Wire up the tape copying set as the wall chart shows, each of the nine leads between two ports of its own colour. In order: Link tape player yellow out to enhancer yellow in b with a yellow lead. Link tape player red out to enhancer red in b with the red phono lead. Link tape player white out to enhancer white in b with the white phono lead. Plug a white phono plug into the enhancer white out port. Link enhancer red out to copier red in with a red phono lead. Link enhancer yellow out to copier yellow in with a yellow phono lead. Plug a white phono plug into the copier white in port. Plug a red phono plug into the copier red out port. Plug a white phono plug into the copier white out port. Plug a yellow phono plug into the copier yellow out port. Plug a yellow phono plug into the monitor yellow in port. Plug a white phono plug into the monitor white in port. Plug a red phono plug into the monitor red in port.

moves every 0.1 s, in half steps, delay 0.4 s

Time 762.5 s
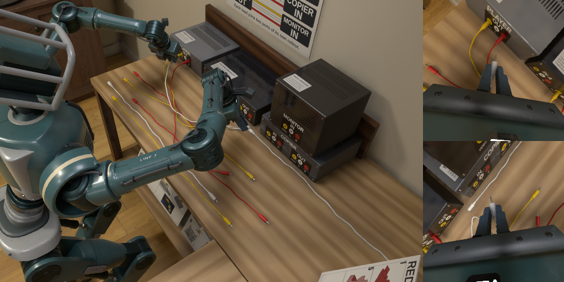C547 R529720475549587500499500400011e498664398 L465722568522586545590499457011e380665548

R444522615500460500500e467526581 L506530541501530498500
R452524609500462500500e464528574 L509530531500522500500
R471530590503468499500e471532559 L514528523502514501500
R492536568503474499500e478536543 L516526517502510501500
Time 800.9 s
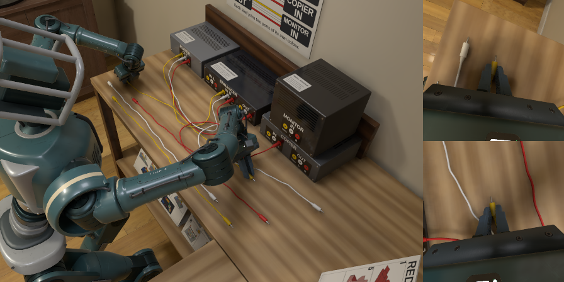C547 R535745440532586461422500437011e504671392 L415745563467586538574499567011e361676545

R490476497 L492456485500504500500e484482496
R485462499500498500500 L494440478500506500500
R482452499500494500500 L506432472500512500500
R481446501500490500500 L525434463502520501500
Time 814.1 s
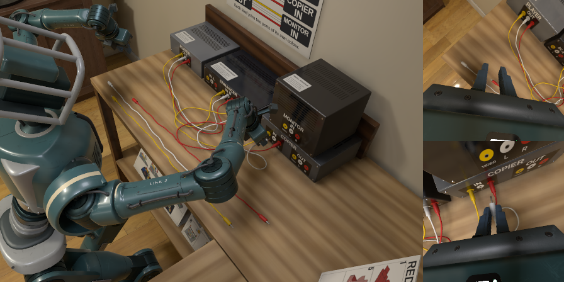C547 R546728463543587523547500411011e505667378 L425698547518587546593500464023e345669541

R505506503
hold
hold
hold
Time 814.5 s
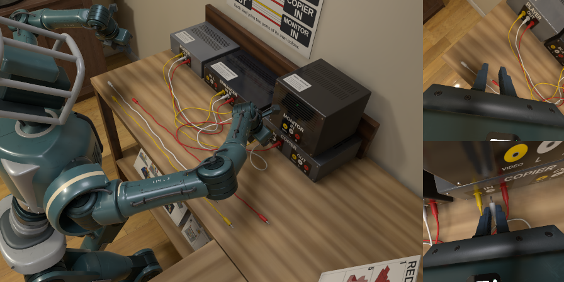C547 R549736471540587529558500418011e506672384 L425698547518587546593500464023e345669540

R505502503
R511504506499500497500
R514506508
R514506508
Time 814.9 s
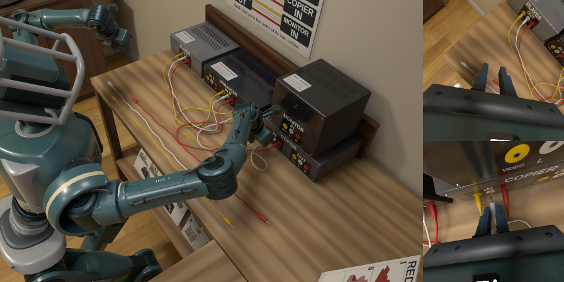C547 R549736471540587529558500418011e506673384 L425698547518587546593500464023e345669541

R514504508
R517500511
R522500514
R524498515
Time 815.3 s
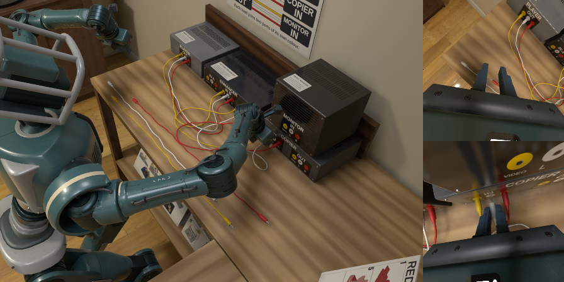C547 R552737472541587528558499418011e506674386 L425698547518587546593500464023e345669541

R521500511
hold
hold
R505500503501500498500
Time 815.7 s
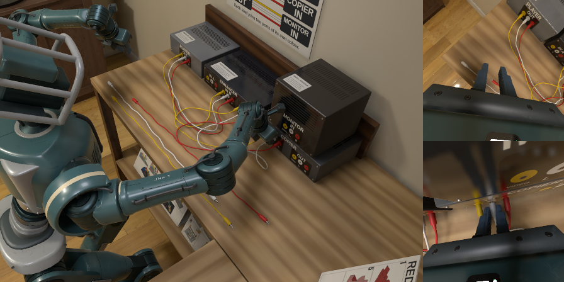C547 R554737474540587528558499418011e506675389 L425697547518587547593500464023e345669540

R501500498
R499500497500500500500
hold
hold
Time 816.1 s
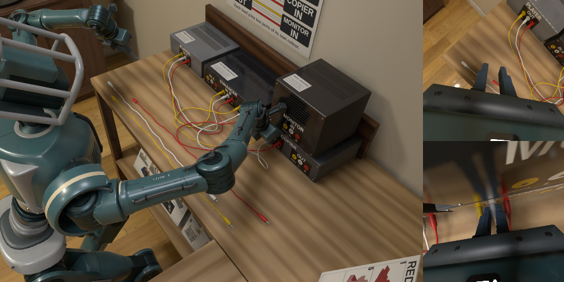C547 R554737474540588527558499418011e506676390 L425697547518587547593500464023e345669540

hold
hold
R498500499500500500510
R498500499500500500509
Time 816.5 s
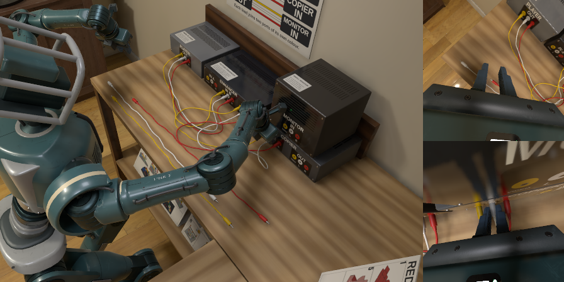C547 R554737474540588527558499419011e506676390 L425698547518587546593500464023e345669541

hold
hold
R498496499500502500500
R496486495
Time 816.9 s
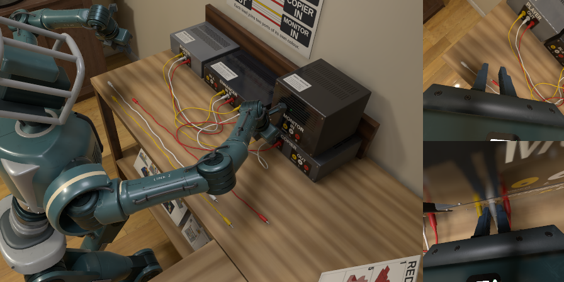C547 R554738474540588528558499419019e506676389 L425698547518587546593500464023e345669541

R491474484500508500500e499476488
R484462466500520500500e496460473
R481460439500534500500
R480470407500550500500
